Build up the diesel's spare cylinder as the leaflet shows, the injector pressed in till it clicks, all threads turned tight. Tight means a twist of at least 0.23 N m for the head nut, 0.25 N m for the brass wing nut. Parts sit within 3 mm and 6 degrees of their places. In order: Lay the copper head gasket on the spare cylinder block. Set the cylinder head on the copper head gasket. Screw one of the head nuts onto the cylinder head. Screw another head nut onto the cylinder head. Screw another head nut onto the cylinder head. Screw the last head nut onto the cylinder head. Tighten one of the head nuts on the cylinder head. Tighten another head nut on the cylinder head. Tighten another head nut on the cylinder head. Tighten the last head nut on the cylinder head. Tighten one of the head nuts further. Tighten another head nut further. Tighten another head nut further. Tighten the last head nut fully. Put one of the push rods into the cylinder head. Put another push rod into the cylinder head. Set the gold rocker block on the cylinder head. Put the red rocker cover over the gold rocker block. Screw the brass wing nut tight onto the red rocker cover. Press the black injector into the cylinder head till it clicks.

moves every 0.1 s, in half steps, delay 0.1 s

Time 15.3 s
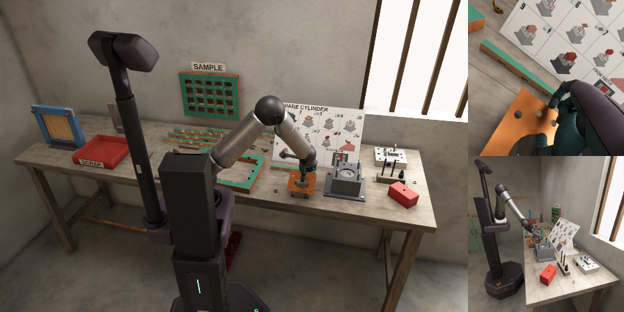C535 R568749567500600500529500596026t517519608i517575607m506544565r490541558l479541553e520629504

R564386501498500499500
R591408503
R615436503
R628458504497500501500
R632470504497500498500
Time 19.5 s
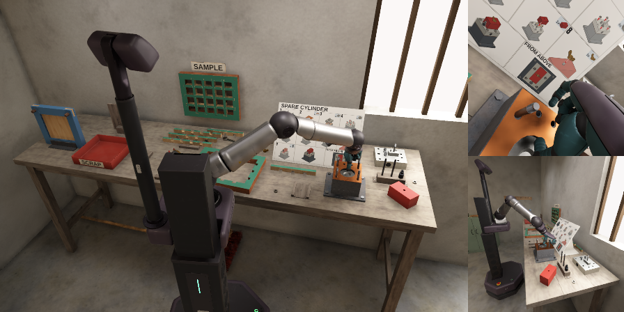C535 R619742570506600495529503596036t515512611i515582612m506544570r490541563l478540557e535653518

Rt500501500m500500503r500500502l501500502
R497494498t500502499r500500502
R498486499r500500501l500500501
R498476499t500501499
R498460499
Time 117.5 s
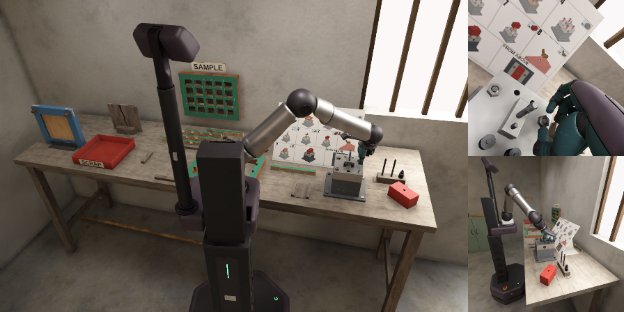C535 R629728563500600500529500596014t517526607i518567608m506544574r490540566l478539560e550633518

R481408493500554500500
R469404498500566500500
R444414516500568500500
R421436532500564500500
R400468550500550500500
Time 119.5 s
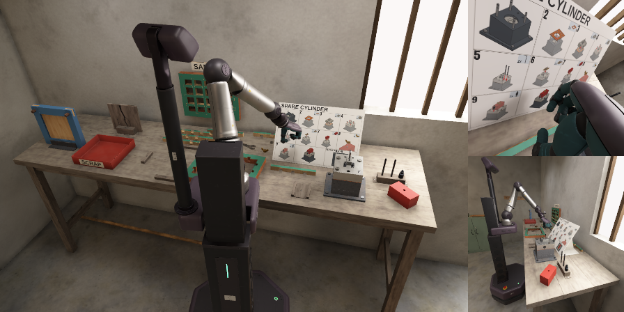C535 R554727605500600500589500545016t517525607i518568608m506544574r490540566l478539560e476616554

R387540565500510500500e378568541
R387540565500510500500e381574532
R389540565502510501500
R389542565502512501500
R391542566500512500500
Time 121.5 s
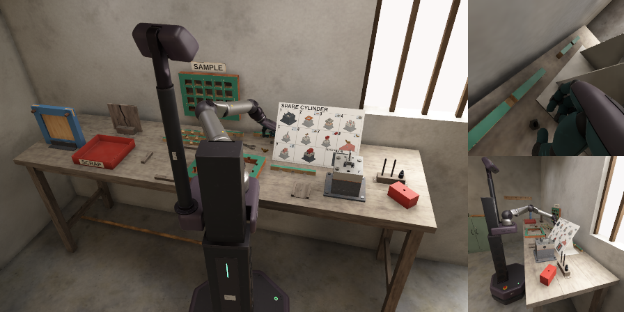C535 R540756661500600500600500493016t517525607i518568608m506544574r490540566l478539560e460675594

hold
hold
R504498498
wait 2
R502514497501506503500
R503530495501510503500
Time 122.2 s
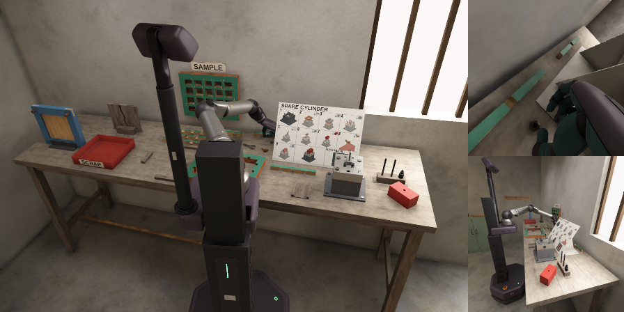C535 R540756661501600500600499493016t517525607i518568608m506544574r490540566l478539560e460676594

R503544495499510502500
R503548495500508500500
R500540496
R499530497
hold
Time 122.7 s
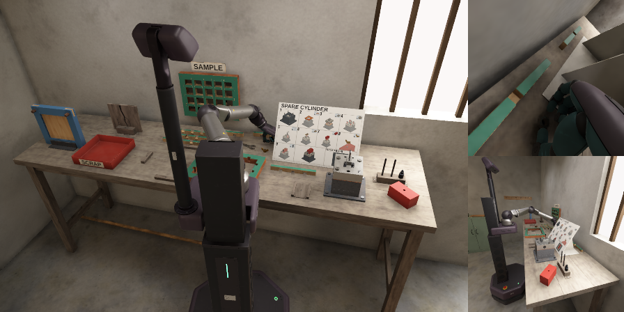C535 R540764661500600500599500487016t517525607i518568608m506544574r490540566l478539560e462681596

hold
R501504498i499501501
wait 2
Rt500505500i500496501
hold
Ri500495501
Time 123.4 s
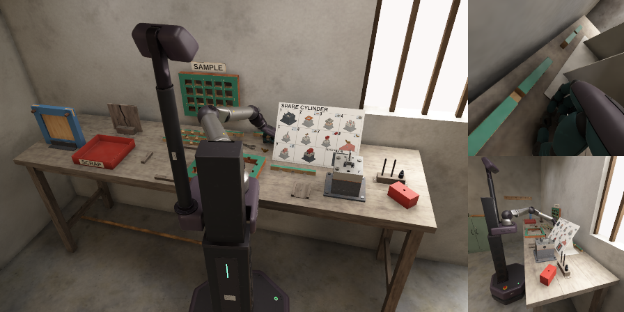C535 R540765661500600500599500487013t517527607i517567607m506544574r490540566l478539560e462682596

Ri501495501
Rt501502500
Rt500498500i500495500
Rt500497500i500495500
hold
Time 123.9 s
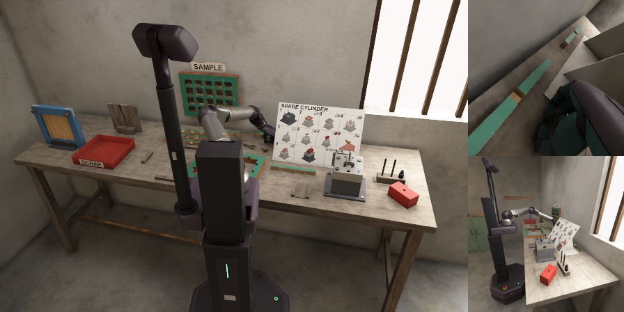C535 R541765661500600500599500487008t517529606i518561607m506544574r490540566l478539560e462682596

Rt500498500i500496501
Ri500496501
Ri500495500
Rt500502499i500499499
Rt500505499i500498499m500500498r500500498l501501498
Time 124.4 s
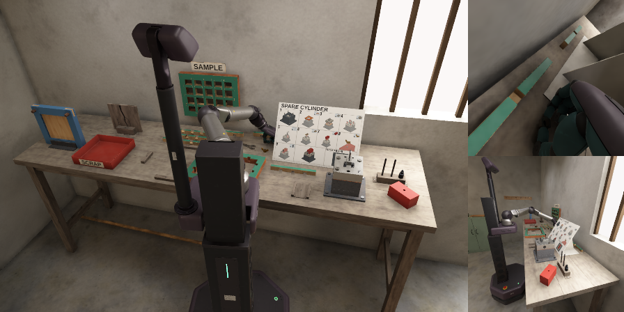C535 R541765661500600500599500487008t517526607i519556608m506543574r490540566l478539560e462682596

Ri500498499m500500497r500500497
Rm500500497r500500497l501500497
Ri501496498m500500497r500500497l500500498
R500500496m500500497r500500497l500500498
R500492496m500500497r500500497l500501498
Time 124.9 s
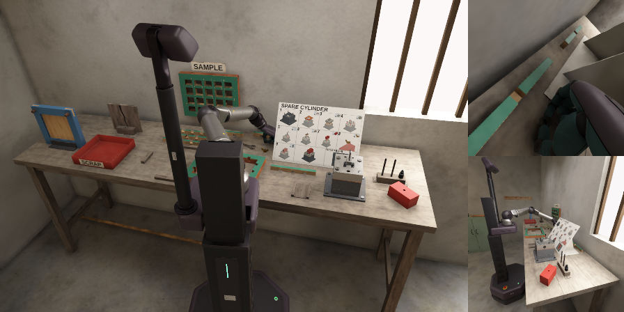C535 R540765661500600500599500487006t517530607i519558607m506544570r490540562l479540556e462682596

R494478494500502500500
R486462489500504500500m500500497r500501498l501501498e481486493
R469440482500510500500
R452418471500516500500
R435400464500520500500m500501498r500501499l500500499
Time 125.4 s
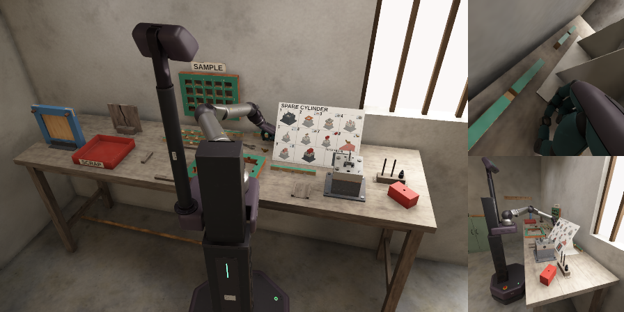C535 R537758659500600500599500484006t517530607i519558608m506544566r490541559l479541553e459679594

R430388458500522500500
R435386449499522502500
R446386438499518502500
R473396421
R506414401500500500500e459428443
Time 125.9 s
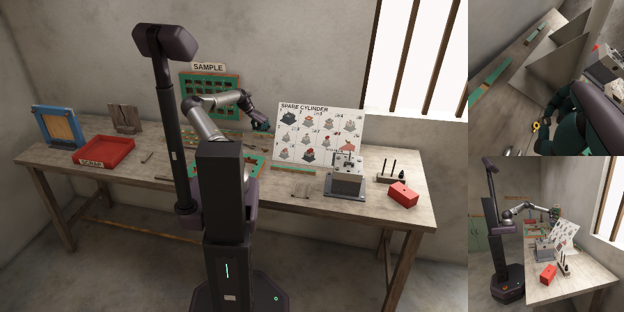C535 R524735649500600501595500469006t517530607i519558608m506545564r490541558l479541553e447665586

R540440389500490500500
R569466385498482499500
R586486386498476499500
R594496389498474499500
R596498390500472500500
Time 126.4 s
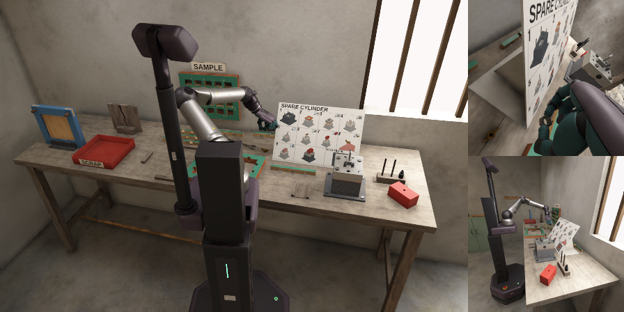C535 R534725626500600500598500479006t517530607i519558608m506545564r490541558l479541553e442649574

R595498391500474500500
R597496392500474500500
R598494393500474500500
R602490395501476498500
R604484399501476498500
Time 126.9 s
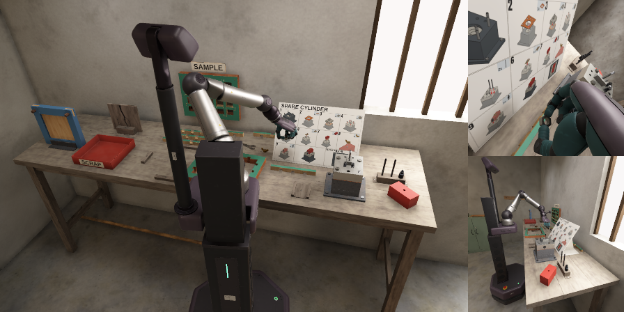C535 R555725604499600500600501499006t517530607i519558608m506545564r490541558l479541553e455633568

R607480403499478497500
R609476407500478500500
R612472410500480500500
R613468416500482500500
R614462419501484498500
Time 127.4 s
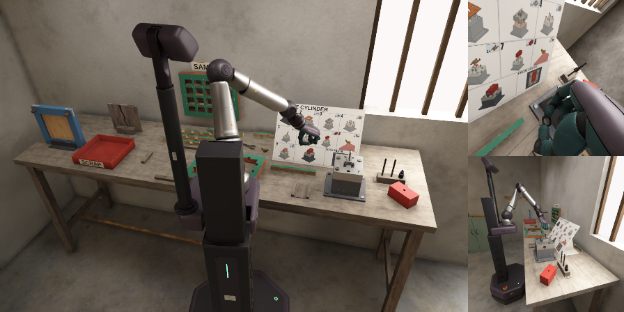C535 R578720584499600500599501515006t517530607i519558608m506545564r490541558l479541553e481617557

R614458421501484498500
R618454423501486498500
R618452426501486498500
R617454428501486498500
R617460425501486498500
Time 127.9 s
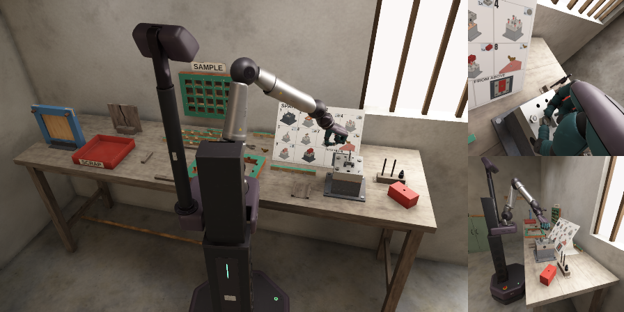C535 R603712568500600500596500526006t517530607i519558608m506545564r490541558l479541553e503612542

R609482418500484500500
R595514410500480500500
R570552409501478498500
R538584416501478498500t501502498i500496499r500501499e584526434
R511594430501482498500e568524436
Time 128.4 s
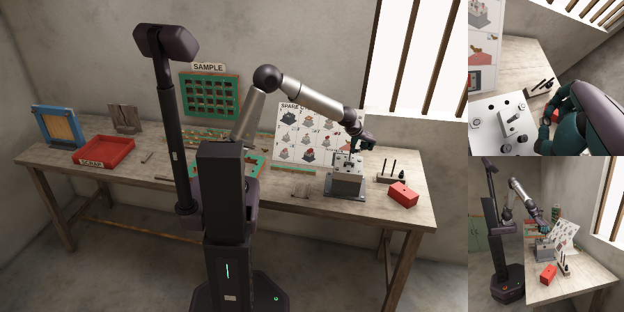C535 R623713551499600500592501539006t517530607i519558608m506545564r490542558l479541553e522615531

R495584450501486498500e551520446
R492556470501490498500
R493530484
hold
hold
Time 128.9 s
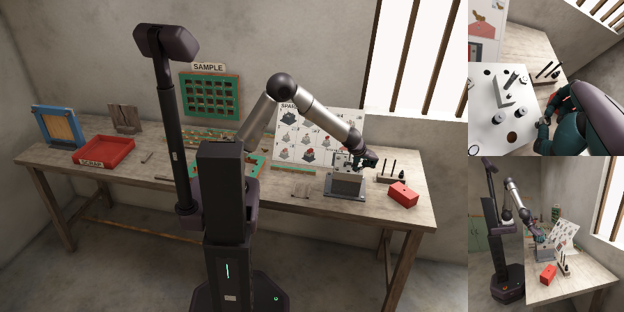C535 R624727543500600500588500547006t518530607i518558608m506545564r490542557l479541552e533619521

hold
hold
hold
R496498500
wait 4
R497506498
R496512500
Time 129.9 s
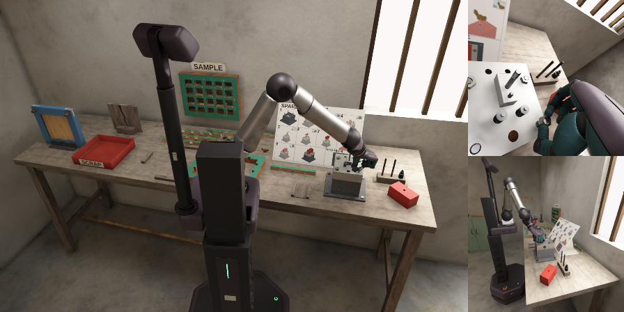C535 R623727543500600500588500547006t518530607i518558608m506545564r490542557l479541552e533619520

R496516500
R496514500498502499500
R497508501498508499500
R498502499500518500500t499501499i501495498
R497502498500528500500
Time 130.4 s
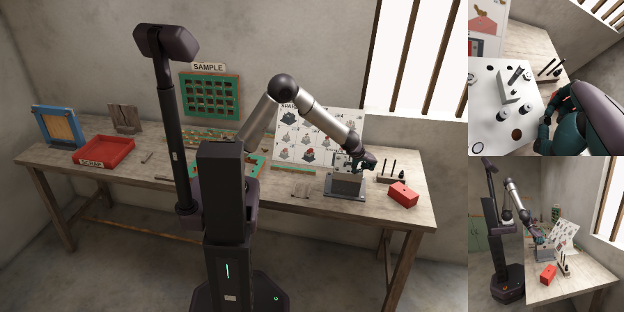C535 R623730543500600500589500546006t518530606i518558608m506545564r490542557l479541552e534620520

R497502498500538500500
R497502498500542500500
R497500498500546500500
R497500498499546502500
R497500498499546502500
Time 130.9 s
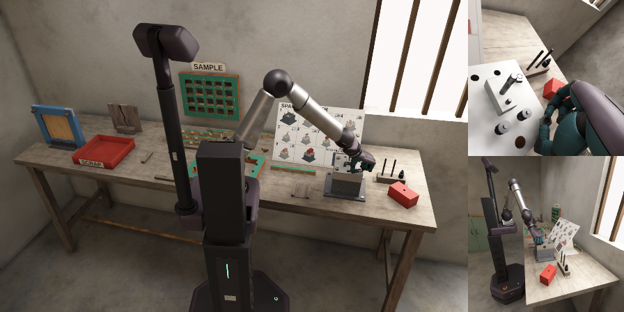C535 R623730542500600500598500522006t517530606i519558608m506545564r490542557l479541552e531620532

R497500498500546500500
R497500498498544499500
R497500498498530499500
R497498501498516499500
hold
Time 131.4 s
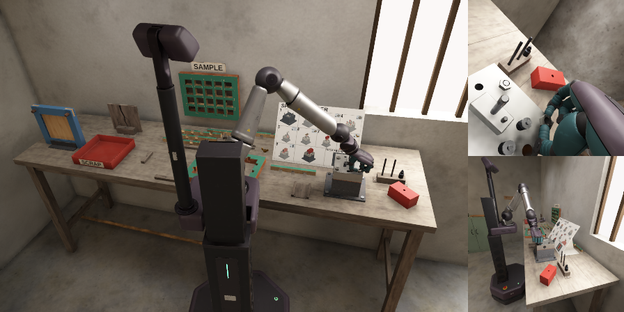C535 R622730542500600500600500490006t517530606i519558608m506545564r490542557l479541552e525625553

R498500499
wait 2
R496500500i500498499
R496498502t500501500i500499500
R497498521t500498500i500502500
R497498536t500497500i500502500
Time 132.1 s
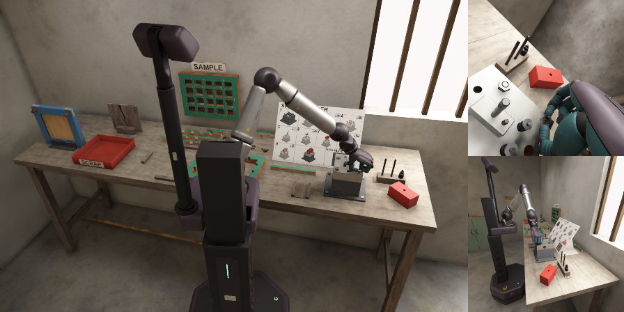C535 R622730543500600500599500488006t517530606i518559609m506545564r490542557l479541552e524626555

R484500519
R472498481t500501500i499504500m500500502r500499501l500500501
R483498446t501503500m500499504r500499502l500499502
R506498439i500502499m500499505l500499504
R527500458m500499504r500500502
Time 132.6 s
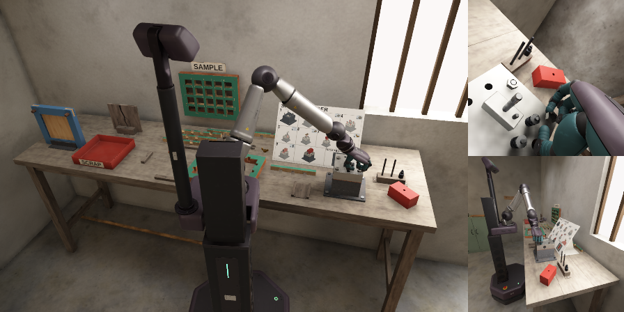C535 R620730543500600500599500489011t517530606i517567610m506544567r490541559l478540554e522625555

R534498509r500500502
R520498549m500500503l500500502
R493500559m500500503r500500502
R472498535
R466498494t505503498r500500502l501500501
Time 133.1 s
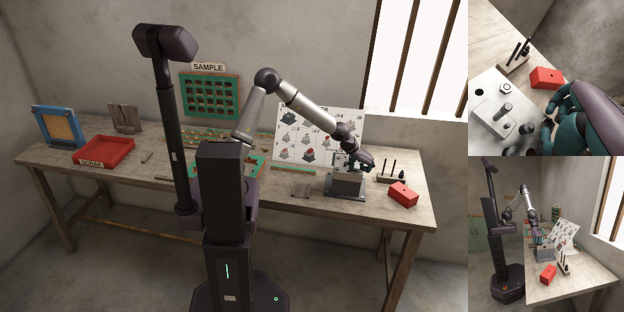C535 R623730545500600500599500488009t516529607i518564608m506543572r490541562l478540558e525627556

R479500450t501501500m500500501r500500502
R505498440l501500501
R527500463r500500502
R536498510i500497499
R518500548i500499500r500499501l500499501
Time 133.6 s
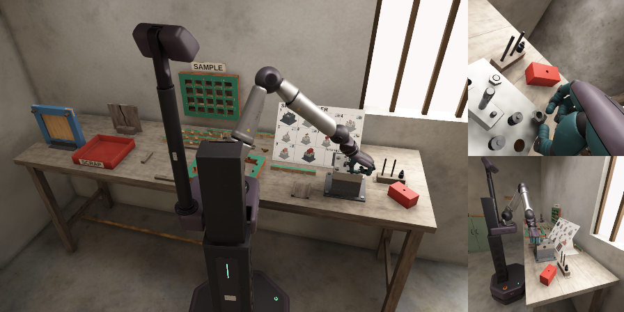C535 R623730539500600500599500488007t518531606i518564608m506543573r490541565l479540559e525625552

R493500559r500499501
R472498535
R465498496t506503498
R479500450t502501499m500500501
R504498439t500500499e519486460
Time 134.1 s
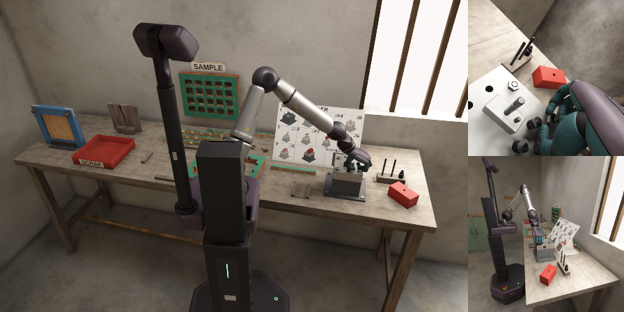C535 R620730545500600500599500488008t518531606i518565608m506543573r491540566l479539560e523626556

R525500462t499500500e529508487
R536498510i500497499e519524518
R519498551i500499500e500528542
R493500559e479518543
R472498535e472496520
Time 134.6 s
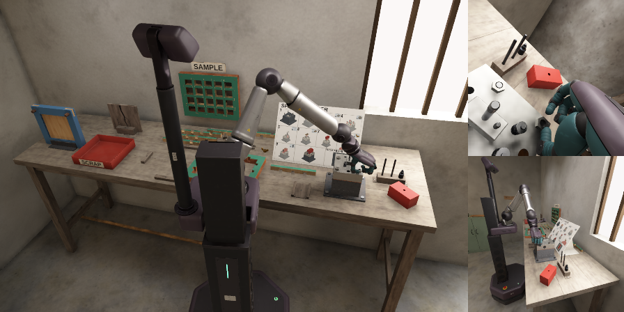C535 R624730542499600499599500488009t512529607i518563608m506543574r491540566l479539560e526627555

R465500496t506503498e477482491
R479500450t502501500e501476463
R504498439t500499500e519484456
R525500462t499499500e529504482
R536498510e521522515
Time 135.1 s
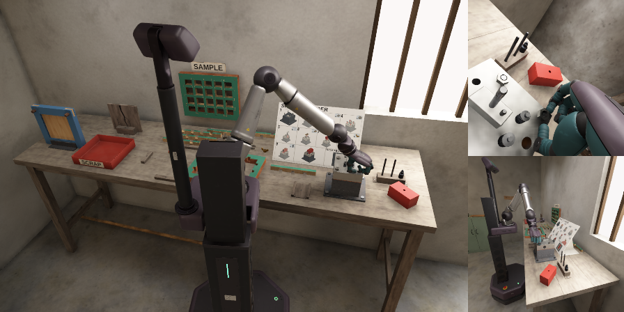C535 R621730539500600499599500488008t518530606i518564608m506543574r491540566l479539560e524625553

R519498551e500526542
R493500559e479518543
R472498535e470496519
R466500494t506503499e478482489
R479500450t502501500e501476463
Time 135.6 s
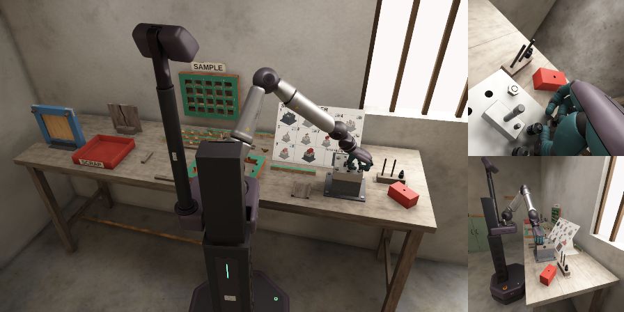C535 R622730546500600500599500488008t517530606i518563608m506543574r491540566l479539560e523627557

R504498439t500501500e521484457
R524500463t499500500
R534498509
R519498551
R493500559
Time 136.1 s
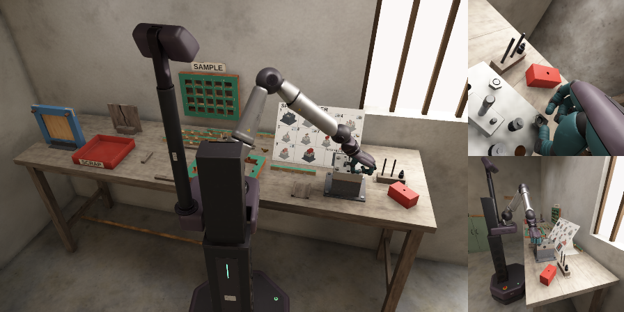C535 R624730540500600500599500488009t515529607i518563608m506543574r491540566l479539560e526626553

R472498535t505502499
R465500493t506504498
R480500448t502501500
R504498439t499500500
R525500462t499500500
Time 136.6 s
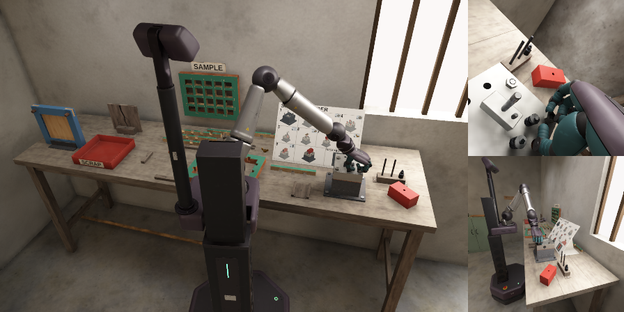C535 R620730543500600500599500488009t519531607i518567609m506543574r491540566l479539560e523625555

R534498509
R520498549
R493500559
R472498535
R466498494t506504498
